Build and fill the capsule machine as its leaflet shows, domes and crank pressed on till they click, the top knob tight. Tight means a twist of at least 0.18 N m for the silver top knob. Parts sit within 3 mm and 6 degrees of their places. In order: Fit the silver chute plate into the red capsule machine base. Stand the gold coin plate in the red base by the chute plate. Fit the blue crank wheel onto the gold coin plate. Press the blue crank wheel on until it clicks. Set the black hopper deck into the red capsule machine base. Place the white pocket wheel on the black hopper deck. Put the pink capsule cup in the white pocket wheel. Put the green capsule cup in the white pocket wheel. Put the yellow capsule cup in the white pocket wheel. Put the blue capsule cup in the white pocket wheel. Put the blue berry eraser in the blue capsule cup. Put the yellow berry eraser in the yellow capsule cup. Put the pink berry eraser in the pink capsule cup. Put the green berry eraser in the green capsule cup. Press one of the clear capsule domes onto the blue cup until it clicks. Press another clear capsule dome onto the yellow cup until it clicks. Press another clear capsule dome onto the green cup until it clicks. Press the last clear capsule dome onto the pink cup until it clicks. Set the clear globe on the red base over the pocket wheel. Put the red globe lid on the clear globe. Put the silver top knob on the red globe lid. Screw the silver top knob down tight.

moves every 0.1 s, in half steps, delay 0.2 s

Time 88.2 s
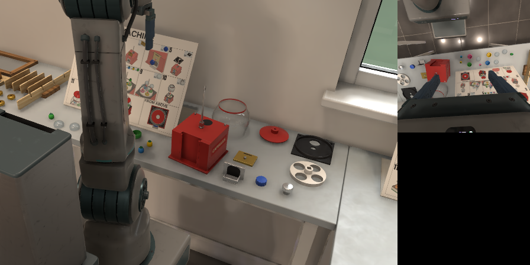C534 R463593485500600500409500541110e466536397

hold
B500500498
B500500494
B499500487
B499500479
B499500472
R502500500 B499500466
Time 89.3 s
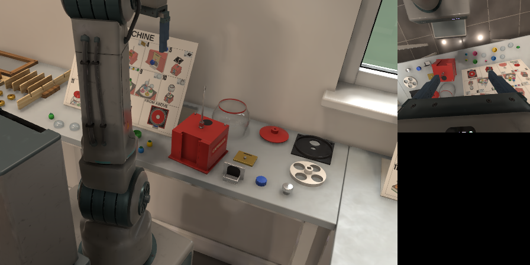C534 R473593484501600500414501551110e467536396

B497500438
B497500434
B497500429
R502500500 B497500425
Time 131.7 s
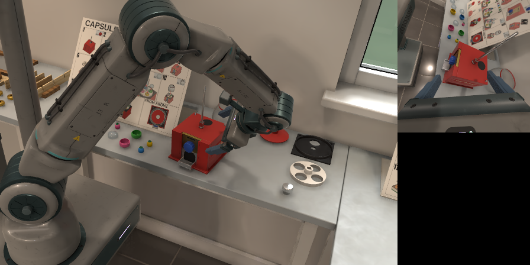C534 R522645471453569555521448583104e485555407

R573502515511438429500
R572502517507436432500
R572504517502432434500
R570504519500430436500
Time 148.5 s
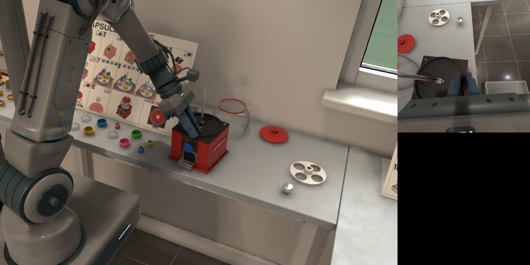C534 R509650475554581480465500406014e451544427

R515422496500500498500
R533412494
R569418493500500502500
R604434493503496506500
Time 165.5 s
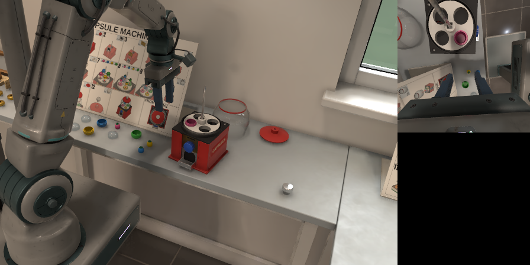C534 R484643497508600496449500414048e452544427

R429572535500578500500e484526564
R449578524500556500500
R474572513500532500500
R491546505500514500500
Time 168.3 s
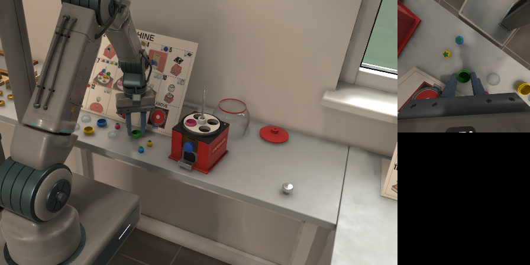C534 R464673508503600491404500474030e451555449

R594402506500560502500
R604412505500568500500
R611420502500574500500
R611428498498576500500e524510505
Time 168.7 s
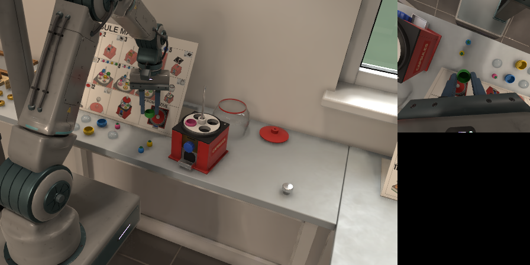C534 R477653508500600492400500502030e452550441

R614436490498580500500e527514507
R613446480500582500500e530514506
R607458463500584500500
R597472450500584500500
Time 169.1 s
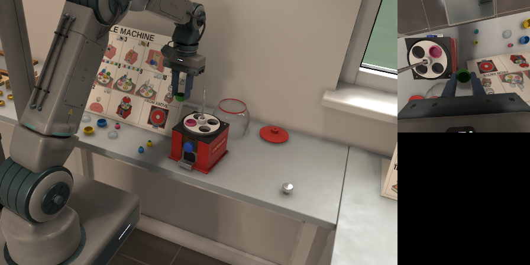C534 R500638507496600492415500553030e457552441

R570494440500574498500
R544516437500560498500
R516534450500538500500
R502544468500520500500
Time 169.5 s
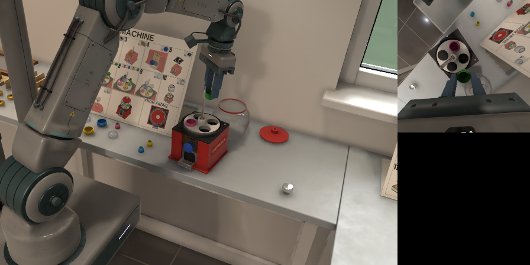C534 R519632498492600496458500591030e463553440

R496534487498508500500
hold
R498500500
hold
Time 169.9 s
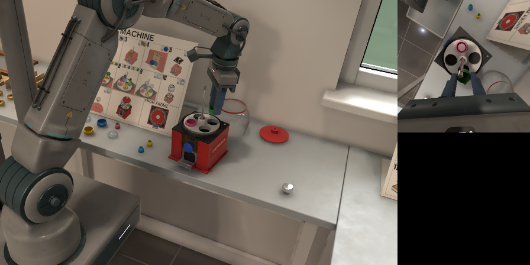C534 R520640490492600497477501597030e463552437

R498504500
R500524500
R500544500
R500546498
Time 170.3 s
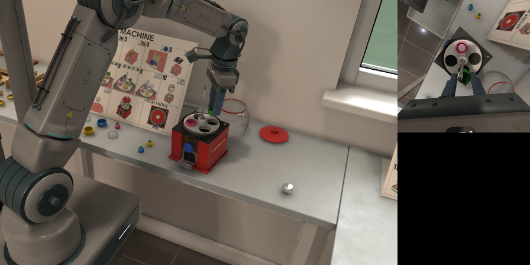C534 R520640490492600497477501597030e463552437

R500532500502498500500
R500516498
hold
hold
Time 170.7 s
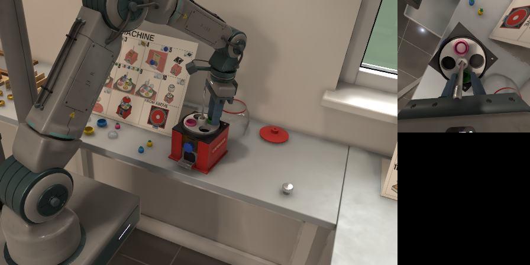C534 R520648490491600498476500597030e465554439

R500500500
R500500500500500500510
R500500500500500500508
hold
hold
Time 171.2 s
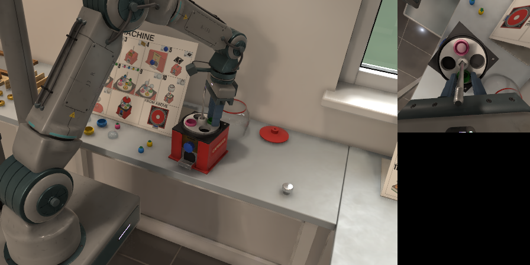C534 R520649490491600498476500597040e465554439

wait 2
R502478502
R503454510
R510434535
R510432564
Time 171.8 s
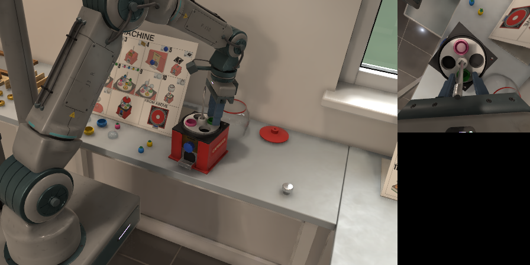C534 R521646490491600498476500597038e465554439

R498442580
R474452577
R440464557
R412474529500502500500
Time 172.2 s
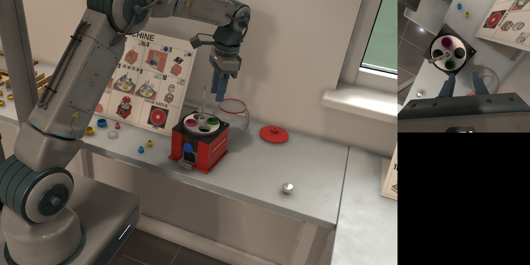C534 R521633503491600497476500597038e466556443

R388488494
R380502463500502500500
R392526432
R412546412
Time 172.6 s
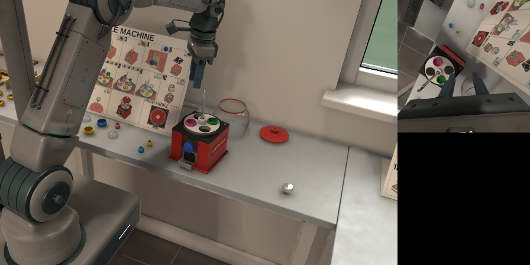C534 R503629507492600497477501597038e458553442

R447558394500496500500e458464432
R478558386500494500500
R499548397500494502500
R507534416500496502500
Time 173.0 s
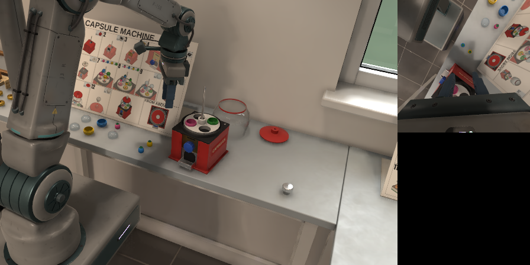C534 R487639489492600498475500597038e446543428

R506516452
hold
hold
hold
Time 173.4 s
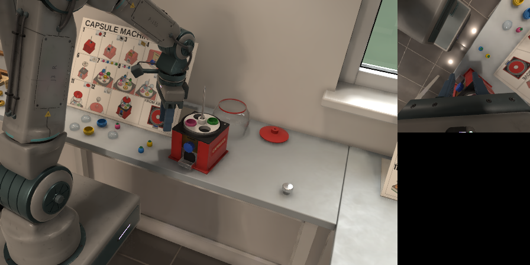C534 R487645475491600498473500596038e444540419

R500500500 B499500500
B493500500
B481500500
B467500499
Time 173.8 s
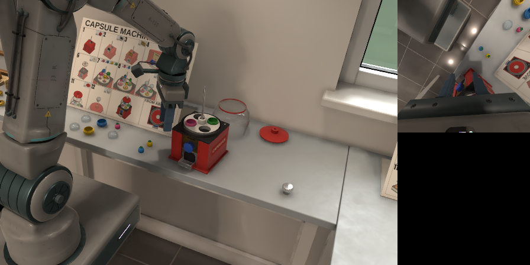C534 R487645475491600498473500596038e444540419

B454500499
B444500499
R498500500 B437500499
B434500499
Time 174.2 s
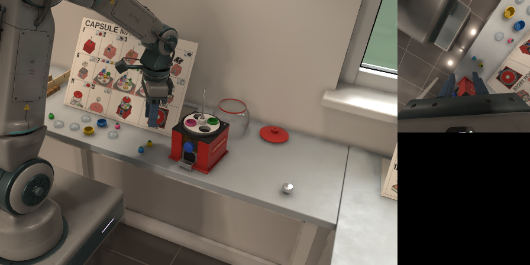C534 R474645480491600498473500596038e433540424

B434500499
B437500499
B444500499
B453500499
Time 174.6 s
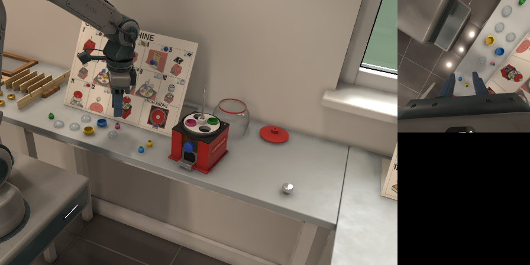C534 R450645491491600498474500596038e409540434

B465500499
B478500499
hold
hold
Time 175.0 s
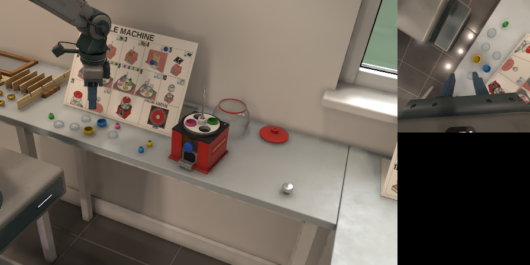C534 R433645497492600497474500597038e391540442

hold
hold
hold
hold
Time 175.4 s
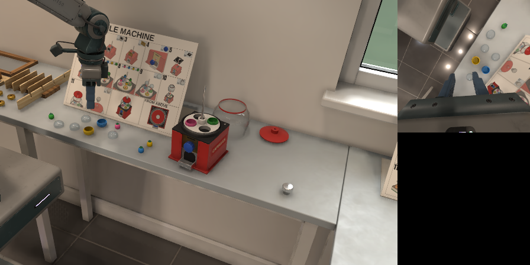C534 R433645498491600498474500597038e389540442

R492522517
R484548534500498500510
R476572549
R474578549
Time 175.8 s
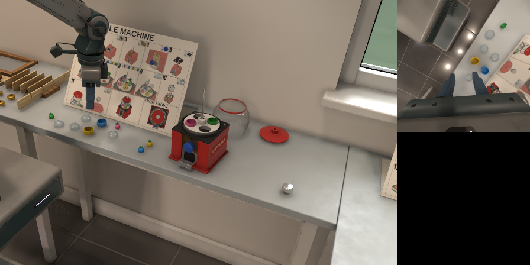C534 R432647500491600498474500597039e389540444

R477570535
R488556517
R495532505
hold
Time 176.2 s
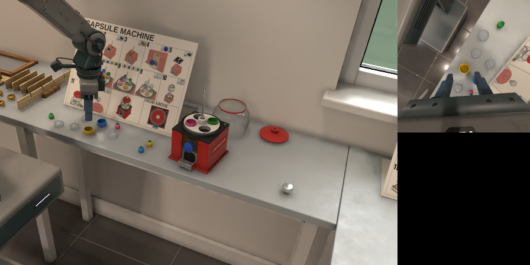C534 R427662508491600497473500596048e393545455

R500500500
hold
hold
hold
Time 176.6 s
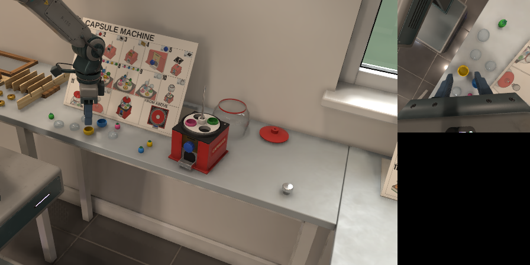C534 R427665509491600498473500596048e395547458

R500524498
R500548498
R500554498
R500540498500500498500
R500520498
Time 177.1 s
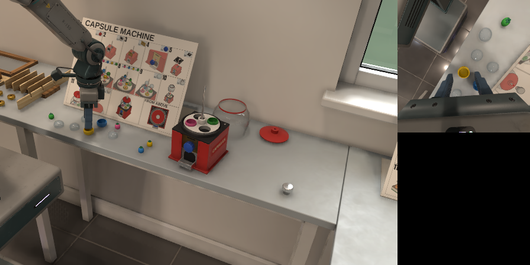C534 R427670508491600498473500596048e396548460

hold
hold
hold
hold
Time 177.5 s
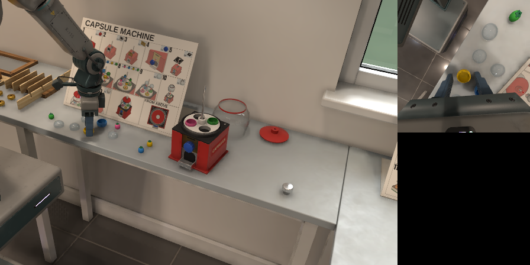C534 R427675508492600498473500596048e398550463

R500500500500500500477
hold
hold
hold
hold
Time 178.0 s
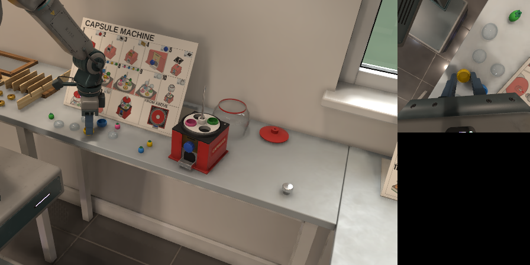C534 R427675508492600498473500596031e398550463

R498500500500498500494
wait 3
R504472497500504500500
R513444494500508500500
R538422483500520500500
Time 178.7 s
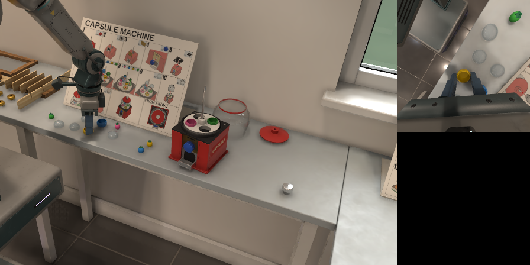C534 R427675508492600497472500596031e398550463

R566418470500534500500
R590422459500548500500
R601432452500556500500
R609444451500558500500
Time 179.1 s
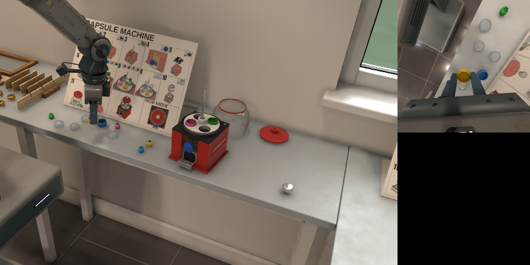C534 R434661505492600499486500599031e396546455

R611450452500560500500e521504495
R613452450500560500500
R611454452500560500500
R615456450500562500500
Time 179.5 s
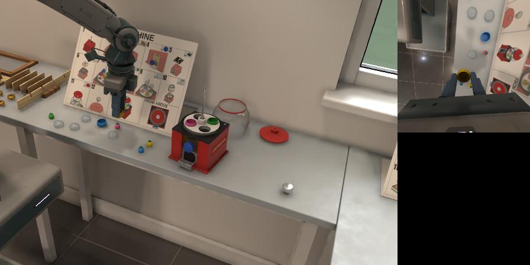C534 R456649495492600502526500597031e399545450

R615458452500562500500
R617460454498562500500
R616462458498562500500
R617468467500560498500
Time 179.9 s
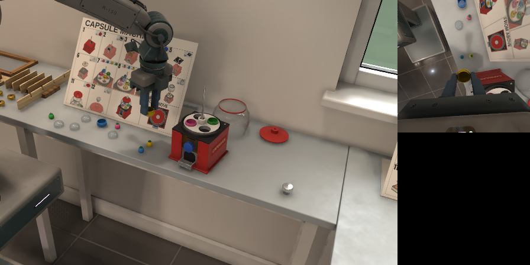C534 R478639484493600505565500576031e407548451

R616478478500558498500
R601496501500548498500
R578516518500536500500
R548534522500522500500e541546529
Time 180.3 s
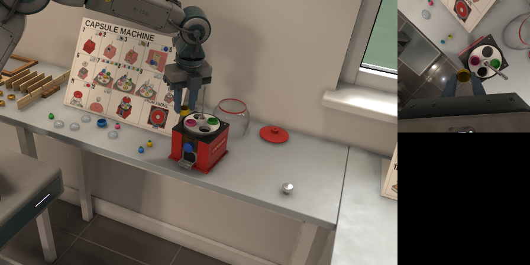C534 R502633477496600507591501542031e420556454

R526540517500512498500
R509528511
hold
hold
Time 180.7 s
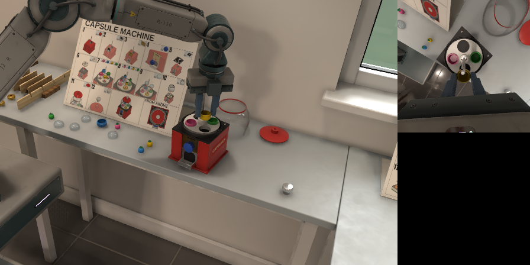C534 R514638480497600507597501524031e430565459

hold
R500524498
R501544496500500502500
R499548496
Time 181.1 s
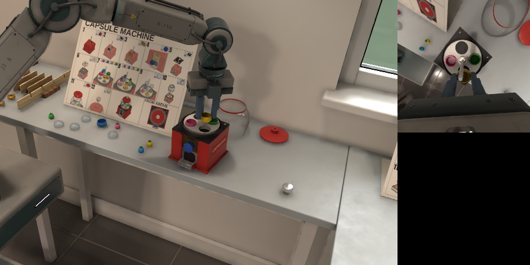C534 R514639480498600508597500524031e430565459

R500534498
R498518500
hold
hold
